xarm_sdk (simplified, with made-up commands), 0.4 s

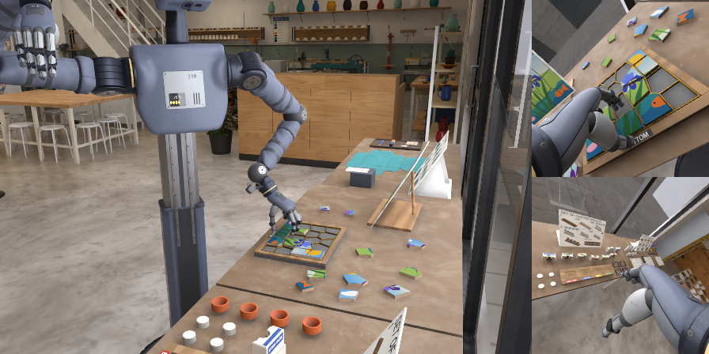R 479 -340 639, 0 0 -100, 100 0 0, 96, tips 15 -12 123, 21 106 124, 4 106 125, -13 107 122, -28 104 102. L 160 313 42, 0 0 -100, -70 -71 0, 61, tips 15 -9 125, 24 -85 126, 7 -85 125, -10 -41 65, -22 -39 59. Camera 1532 -256 696, -90 33 -29, 35 94 -1
right.set_servo_cartesian([478.6, -340.2, 638.5, -180.0, 0.0, 90.0])
right.set_gripper_position(850)
right.move_thumb(15.0, -12.0, 123.1)
right.move_index(21.1, 105.6, 124.2)
right.move_middle(4.0, 106.3, 125.3)
right.move_ring(-12.5, 106.7, 121.6)
right.move_little(-28.1, 104.4, 102.2)
left.set_servo_cartesian([160.2, 312.9, 42.0, 179.9, 0.3, -44.5])
left.set_gripper_position(541)
left.move_thumb(15.1, -8.8, 124.6)
left.move_index(23.6, -84.8, 125.7)
left.move_middle(6.7, -84.9, 125.3)
left.move_ring(-10.3, -41.0, 65.0)
left.move_little(-21.7, -39.3, 58.8)

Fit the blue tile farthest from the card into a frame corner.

right.set_servo_cartesian([479.1, -339.8, 638.5, -180.0, 0.0, 90.0])
left.set_servo_cartesian([204.9, 355.3, 54.7, 179.9, 0.3, -65.0])
left.set_gripper_position(590)
left.move_thumb(15.2, -5.7, 124.5)
left.move_index(23.6, -87.3, 125.6)
left.move_middle(6.7, -87.6, 125.2)
left.move_ring(-10.3, -40.0, 66.0)
left.move_little(-21.6, -39.4, 59.1)
